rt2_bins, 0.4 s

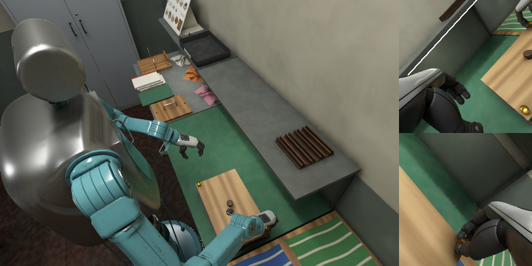R 428 -358 98, 6 -4 -100, 100 -4 7, 8, tips 15 38 125, 21 59 125, 4 62 126. L 342 34 224, 4 -1 -100, -95 32 -4, 48, tips 15 -15 124, 22 -78 125, 4 -78 126. Base. Camera 116 -584 1064, 28 62 -73, 84 -52 -12

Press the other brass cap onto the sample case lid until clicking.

0 128 128 134 128 128 128 255 128 128 128 128 128 128 128 128 128 128 128 128 128 128 128 128 128 128 128 128 128 128 128 128 128 128 128 128
